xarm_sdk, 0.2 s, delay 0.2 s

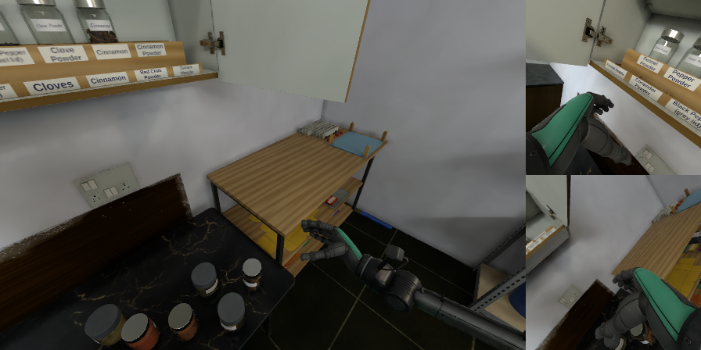R 424 -115 1078, 18 97 -16, 98 -18 1, 90, tips 15 -6 125, 21 99 126, 4 99 126, -13 100 122, -28 99 105. L 374 565 1357, 81 33 -49, 32 -94 -11, 91, tips 15 6 125, 21 -100 125, 4 -100 126, -13 -100 122, -28 -100 104. Base. Head 0 36. Camera 88 0 1529, 81 0 -58, 0 -100 0
right.set_servo_cartesian([424.1, -115.4, 1077.9, 176.2, -80.7, 83.5])
right.set_gripper_position(797)
right.move_thumb(15.5, -5.8, 124.7)
right.move_index(21.0, 99.0, 125.6)
right.move_middle(3.7, 99.4, 125.8)
right.move_ring(-12.7, 99.9, 122.0)
right.move_little(-28.0, 99.3, 105.1)
left.set_servo_cartesian([373.6, 564.5, 1357.2, -167.4, -59.7, 7.7])
left.set_gripper_position(809)
left.move_thumb(14.7, 6.5, 124.7)
left.move_index(20.8, -100.1, 125.0)
left.move_middle(3.6, -99.8, 125.8)
left.move_ring(-12.9, -100.2, 122.1)
left.move_little(-28.2, -100.3, 104.5)
base.move(0.0, 0.0, 0.0)
head.move(-0.1, 35.5)

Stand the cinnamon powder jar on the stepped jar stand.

right.set_servo_cartesian([424.1, -115.4, 1077.7, 176.2, -80.7, 83.5])
right.set_gripper_position(800)
right.move_index(21.5, 99.2, 125.8)
right.move_middle(3.8, 100.0, 125.7)
right.move_ring(-12.6, 99.3, 121.8)
right.move_little(-28.0, 99.4, 105.1)
left.set_servo_cartesian([387.8, 505.5, 1243.8, -168.9, -44.6, 4.7])
left.set_gripper_position(811)
left.move_thumb(14.7, 6.6, 125.0)
left.move_index(20.7, -100.8, 125.6)
left.move_middle(3.7, -99.3, 125.8)
left.move_ring(-12.8, -99.7, 122.0)
left.move_little(-28.0, -99.9, 105.0)
